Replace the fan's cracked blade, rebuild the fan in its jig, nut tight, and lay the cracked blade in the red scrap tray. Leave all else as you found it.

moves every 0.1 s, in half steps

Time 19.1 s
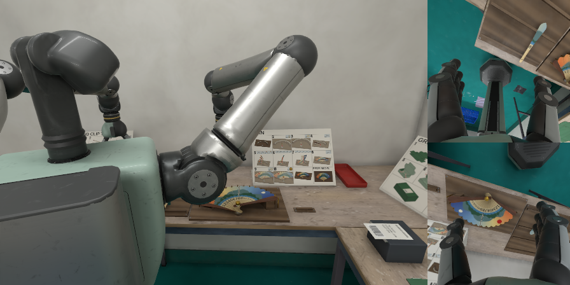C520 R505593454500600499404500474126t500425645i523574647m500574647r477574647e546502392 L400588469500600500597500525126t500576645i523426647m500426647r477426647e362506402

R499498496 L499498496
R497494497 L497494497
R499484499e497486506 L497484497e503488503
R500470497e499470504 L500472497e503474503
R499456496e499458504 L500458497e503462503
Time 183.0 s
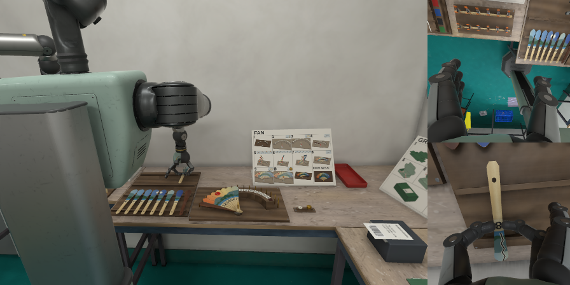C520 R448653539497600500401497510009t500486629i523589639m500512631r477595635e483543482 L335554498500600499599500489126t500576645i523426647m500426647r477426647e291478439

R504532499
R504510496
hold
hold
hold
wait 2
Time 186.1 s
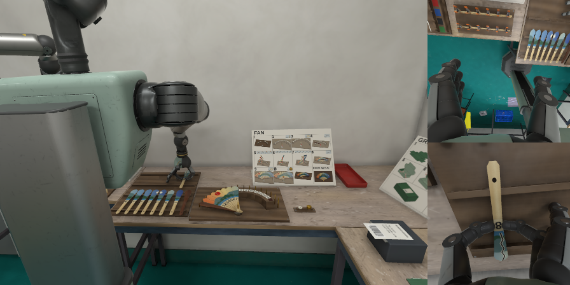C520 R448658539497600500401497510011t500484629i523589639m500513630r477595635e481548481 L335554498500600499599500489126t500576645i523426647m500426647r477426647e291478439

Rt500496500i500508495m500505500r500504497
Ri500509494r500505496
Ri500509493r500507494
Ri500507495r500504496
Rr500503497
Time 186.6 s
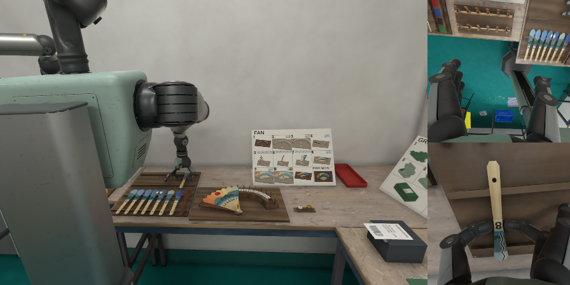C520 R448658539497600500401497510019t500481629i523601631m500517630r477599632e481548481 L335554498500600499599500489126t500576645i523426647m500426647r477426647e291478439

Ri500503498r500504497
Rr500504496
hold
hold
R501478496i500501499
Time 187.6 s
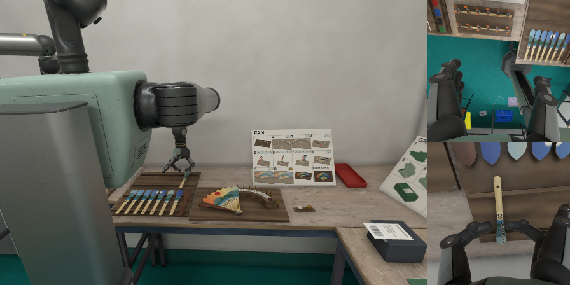C520 R449643535497600501401497510019t500480629i523601630m500517630r477602629e492538481 L335554498500600499599500489126t500576645i523426647m500426647r477426647e291478439

R523480396e595484474
R526494387499500501500e587492471
R526500384e574500469
R524500384e568502467
R519502386e558506468
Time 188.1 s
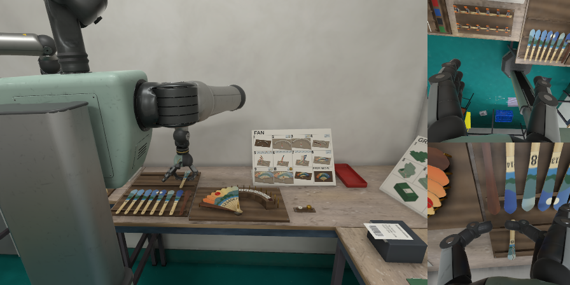C520 R455640506497600501401497510019t500480629i523601630m500517630r477602629e516536472 L335554498500600499599500489126t500576645i523426647m500426647r477426647e291478439

R509502390e544506473
R474500405
R436502429499500499500
R408508455
R401516479499500499500
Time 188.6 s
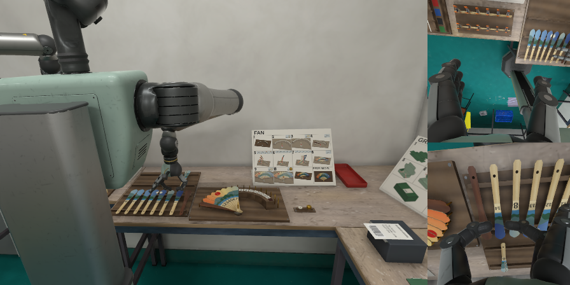C520 R442641484498600501400498510019t500480629i523601630m500517630r477602629e513540473 L335554498500600500599500489126t500576645i523426647m500426647r477426647e291478439

R427538491
R459556495
R487558496500500500500e472532503
R500544497
R503524497
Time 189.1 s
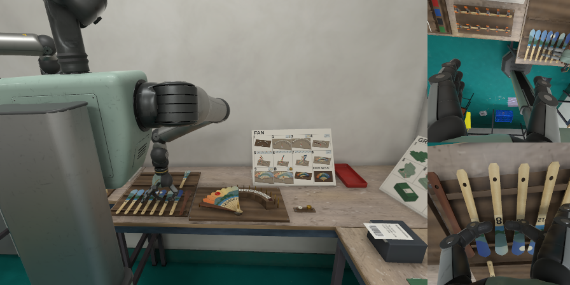C520 R434654483498600500401498510019t500480629i523601630m500517630r477602629e501548476 L335554498500600500599500489126t500576645i523426647m500426647r477426647e291478439

R501508499
hold
R501498499
hold
hold
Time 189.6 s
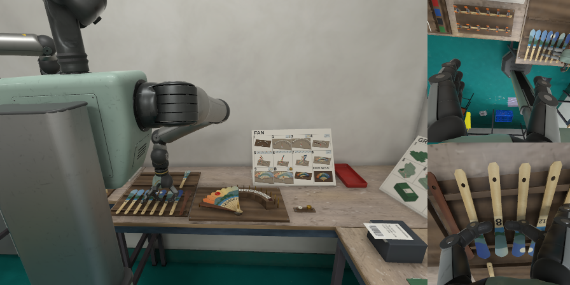C520 R434655483498600500401498510019t500480629i523601630m500517630r477602629e501549476 L335554498500600499599500489126t500576645i523426647m500426647r477426647e291478439

hold
R500498500
hold
R501498499
hold
hold
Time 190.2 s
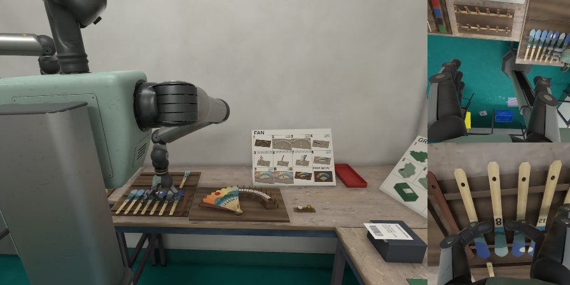C520 R434654483498600500401498510019t500480629i523601630m500517630r477602629e501549476 L335554498500600499599500489126t500576645i523426647m500426647r477426647e291478439

R503504497
R503510497
R501512499
R500510497
R501506496
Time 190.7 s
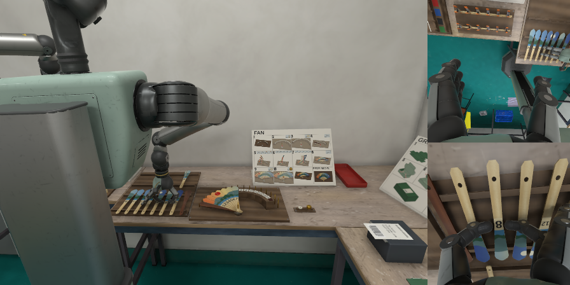C520 R434657483498600500401498510019t500480629i523601630m500517630r477602629e501550476 L335554498500600499599500489126t500576645i523426647m500426647r477426647e291478439

hold
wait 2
Rt500504499m500497500
Rt500505499m500495500
Rt500505500
Rt500504500m500495500
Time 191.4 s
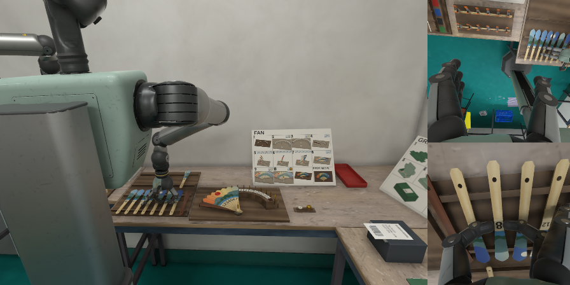C520 R434657483498600500401498510012t500484629i523601630m500514630r477602629e501551476 L335554498500600499599500489126t500576645i523426647m500426647r477426647e291478439

Rt500503500m500495500
Rt500503500m500495500
Rt500500498i500500499m500498498r500499501
Rt500501498i500498502m500497497r500497503
R501488499t500503498i500496503m500495497r500495504
R501464499i500497502r500494505
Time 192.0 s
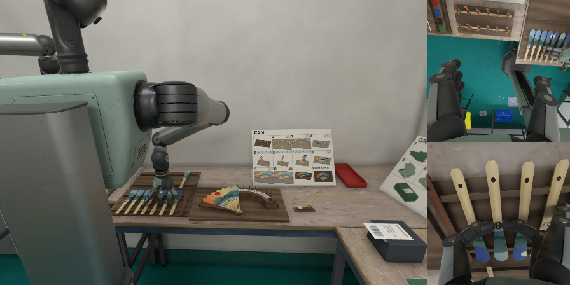C520 R434656483498600500401498510009t500485629i523598633m500511630r477600631e501550476 L335554498500600499599500489126t500576645i523426647m500426647r477426647e291478439

R506440497i500497502m500496499r500494505
R516422496i500495504r500494504
R544430496500502500500i500494504r500493505
R583458494500504500500e582460472
R617484491499504501500
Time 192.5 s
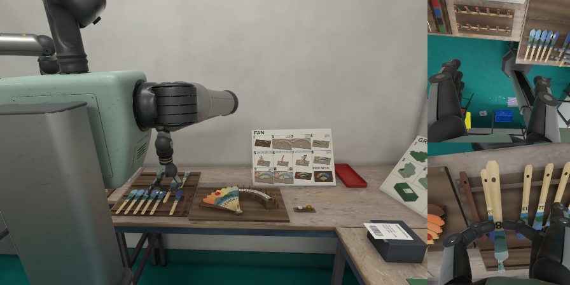C520 R443641483498600501401498511009t500485629i523591638m500512631r477591638e512540474 L335554498500600499599500489126t500576645i523426647m500426647r477426647e291478439

R627496490i500498501m500495497r500498501
R625500490500502503500
R625500490501504501500
R625498490500504500500e590480414
R623498491500504500500e576480414
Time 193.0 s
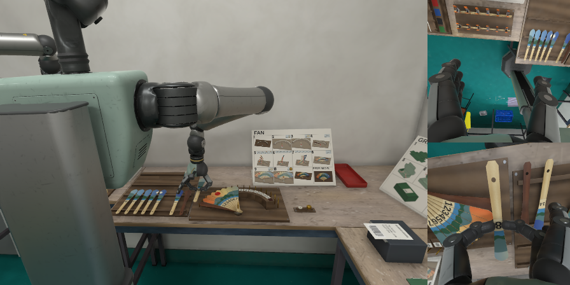C520 R477640481497600500401497514009t500485629i523589639m500512631r477589639e540536453 L335554498500600499599500489126t500576645i523426647m500426647r477426647e291478439

R625498493501504501500e567484409
R625500490500504503500e560484407
R620498491
R619498492500504500500
R598506494
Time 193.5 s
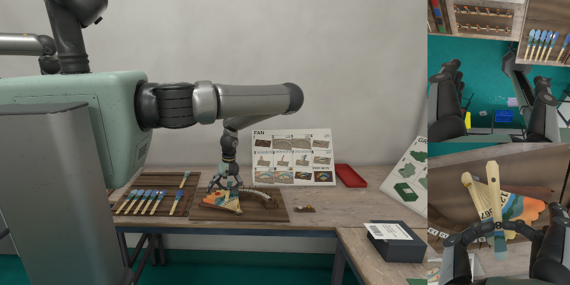C520 R511640479495600501402495517009t500485629i523589639m500512631r477589639e555532428 L335554498500600500599500489126t500576645i523426647m500426647r477426647e291478439

R564520493
R531522495
R510512499
hold
hold
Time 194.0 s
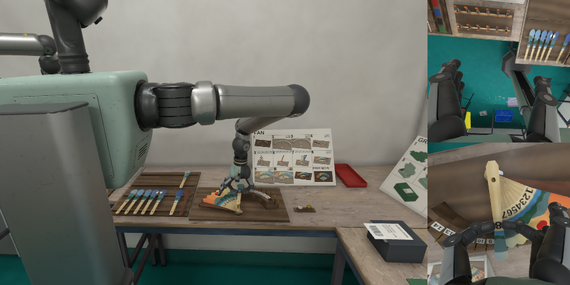C520 R520644478495600501402495518009t500485629i523589639m500512631r477589639e556533424 L335554498500600499599500489126t500576645i523426647m500426647r477426647e291478439

hold
hold
hold
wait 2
R496498499
hold
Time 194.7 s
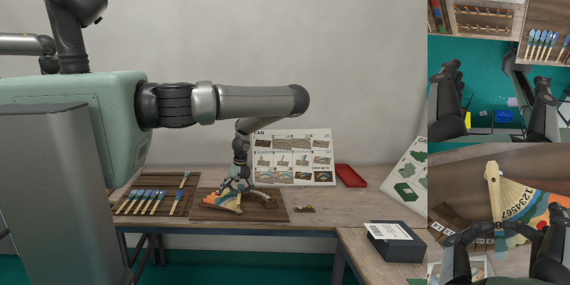C520 R520644478495600501402495518009t500485629i523589639m500512631r477589639e556533424 L335554498500600499599500489126t500576645i523426647m500426647r477426647e291478439

hold
hold
R499504499
R499508499
R499510499
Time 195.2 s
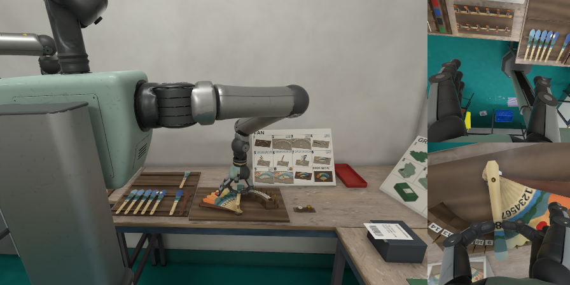C520 R519645478495600501402495518009t500485629i523589639m500512631r477589639e556533424 L335554498500600500599500489126t500576645i523426647m500426647r477426647e291478439

R499510499
R500514497
R501516499
R501518499
R500518497
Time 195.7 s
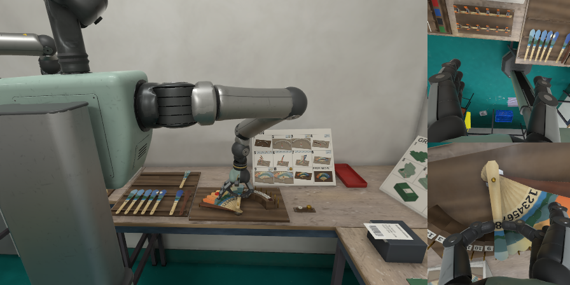C520 R519650478495600501402495518009t500485629i523589639m500512631r477589639e555535426 L335554498500600500599500489126t500576645i523426647m500426647r477426647e291478439

R499514499
R499510499
R500506497
hold
hold
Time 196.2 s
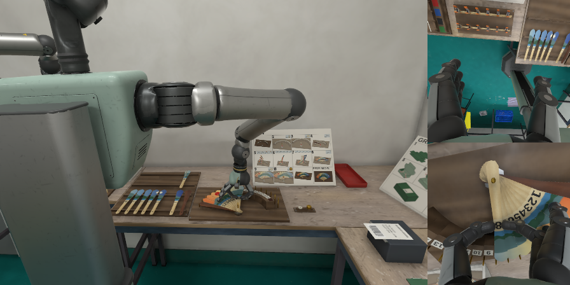C520 R519652478495600501402495518009t500485629i523589639m500512631r477589639e555536427 L335554498500600500599500489126t500576645i523426647m500426647r477426647e291478439

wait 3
R500500497
hold
hold
Rt500501500m500497499
Rt500501500m500499500
Rt500499500m500501500
hold
Rt500498500m500502500
Rt500498500m500502500
Rt500496500m500505500
Rm500506500
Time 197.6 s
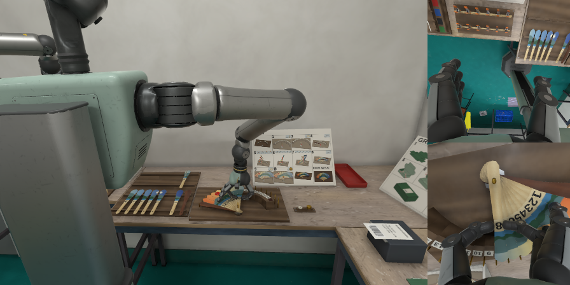C520 R519652478495600501402495518013t500483629i523589639m500514630r477589639e555536426 L335554498500600499599500489126t500576645i523426647m500426647r477426647e291478439

Rm500506500
Rm500503501
Rm500500501
hold
Rm500499500
Rm500499500
Rm500499500
R500486497m500499500
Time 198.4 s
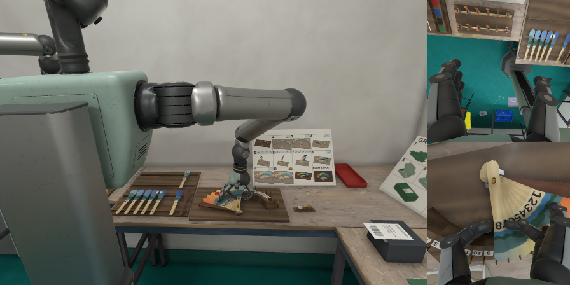C520 R519652478495600501402495518019t500480629i523589639m500517631r477589639e555536426 L335554498500600500599500489126t500576645i523426647m500426647r477426647e291478439

R499464499
R480448500i500506496r500506496e501478501
R446444502i500509494m500501500r500509494
R412458505i500510493r500509493
R387478508500498500500i500508494r500508494
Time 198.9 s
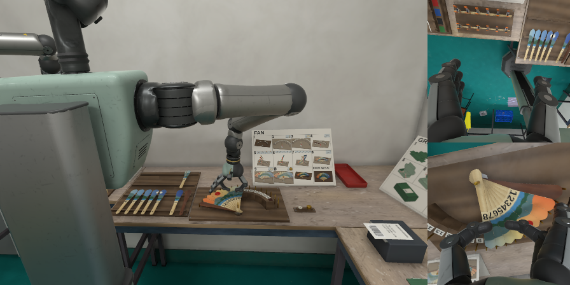C520 R509641479495600501402495518019t500480629i523597634m500517631r477596634e554533429 L336554498500600500599500489126t500576645i523426647m500426647r477426647e291478439

R377494509i500505496e454506590
R375500510499498499500i500503497r500504497e444510597
R377498509e434514596
R374498506500498500500i500501499e423518593
R373498507501496499500i500504496e412518593
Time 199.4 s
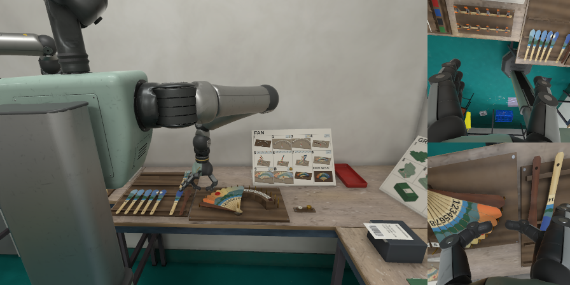C520 R479640482496600501401496517020t500480629i523600632m500518631r477602630e539536454 L335554498500600499599500489126t500576645i523426647m500426647r477426647e291478439

R375500507i500504496e403516587
R377500509500498500500e399514577
R375498507500498500500i500502498
R378498507500498500500
R377498506500498500500
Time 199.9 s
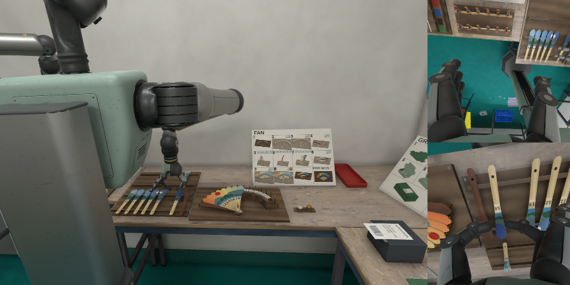C520 R442641484497600500401497514020t500480629i523599632m500518631r477602630e511540474 L335554498500600499599500489126t500576645i523426647m500426647r477426647e291478439

R375498507500496500500e374494546
R374498509e367482539
R378498510501498499500e373490524
R381498508e381508510
R377498509501498501500e380512500
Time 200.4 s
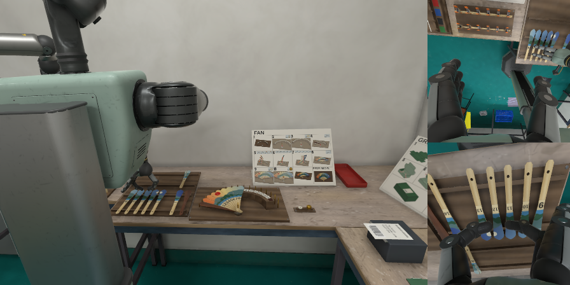C520 R408641487498600500401498512020t500480629i523599632m500518631r477602630e477539483 L335554498500600499599500489126t500576645i523426647m500426647r477426647e291478439

R378504507501496501500e377508492
R398520505
R431546504
R462560501e448548478
R487558501e472544483
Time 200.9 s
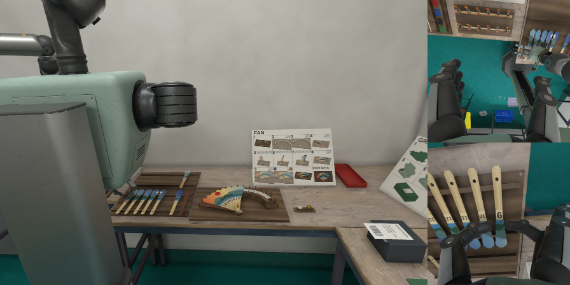C520 R384649489498600500401498510020t500480629i523599632m500518631r477602630e452546479 L335554498500600500599500489126t500576645i523426647m500426647r477426647e291478439

R501540499e487528490
R504516499e496514496
hold
hold
hold
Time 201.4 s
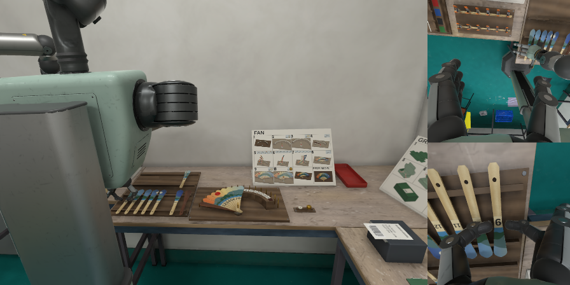C520 R384655489498600500401498510020t500480629i523599632m500518631r477602630e451550477 L335554498500600499599500489126t500576645i523426647m500426647r477426647e291478439

hold
hold
R504498499
R504498499
R504498499
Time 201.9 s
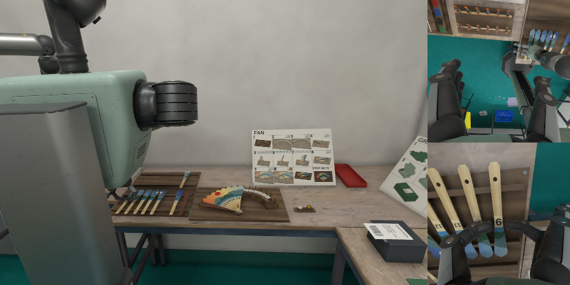C520 R384655489498600500401498510020t500480629i523599632m500518631r477602630e452550478 L335554498500600499599500489126t500576645i523426647m500426647r477426647e291478439

hold
hold
R501504499
R501510499501502499500
R500510497
R500508497500502500500
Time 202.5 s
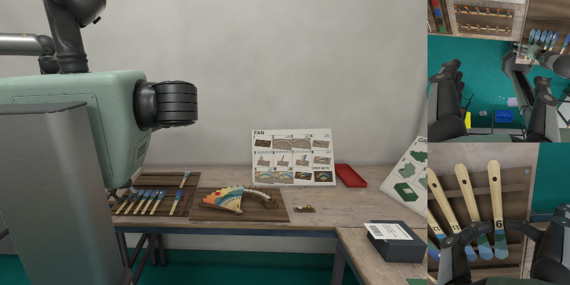C520 R384656489498600500401498511020t500480629i523599632m500518631r477602630e451551477 L335554498500600499599500489126t500576645i523426647m500426647r477426647e291478439

hold
R503500497
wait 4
R500498497
hold
hold
hold
Rt500504500m500496500
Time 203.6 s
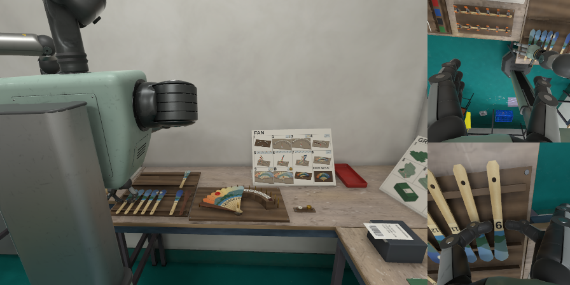C520 R384657489498600500401498512020t500480629i523599632m500518631r477602630e451551477 L335554498500600499599500489126t500576645i523426647m500426647r477426647e291478439

Rt500505500m500495500
Rt500505500m500495500
Rt500504500m500495500
Rt500503500m500495500
Rt500503500m500495500
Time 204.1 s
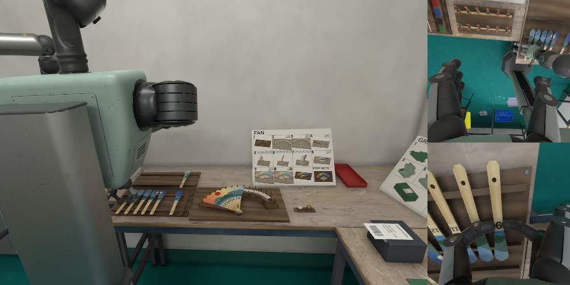C520 R384657489498600500401498512009t500485629i523599632m500512631r477602630e451551477 L335554498500600499599500489126t500576645i523426647m500426647r477426647e291478439

Rt500500498m500497498r500499501
Rt500501498i500499500m500496497r500495504
R501488499i500498502r500494505
R501464499t500504498i500498502m500495498r500494505
R507440496m500496498r500494505
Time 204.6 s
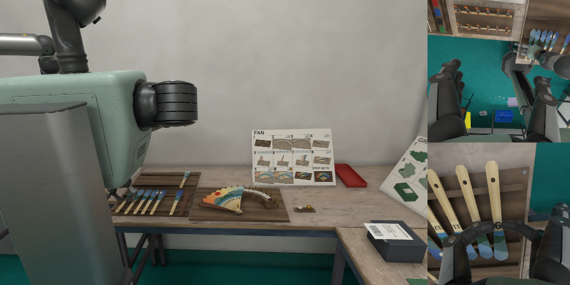C520 R384654489498600500401498512009t500484629i523596635m500511631r477597634e451550477 L335554498500600499599500489126t500576645i523426647m500426647r477426647e291478439

R516422496
R545430495500502500500i500499501r500497502
R585458492500504500500m500495498r500500499e583462522
R616484490499506501500r500500499e606460519
R626496488499506501500r500498501e613472509
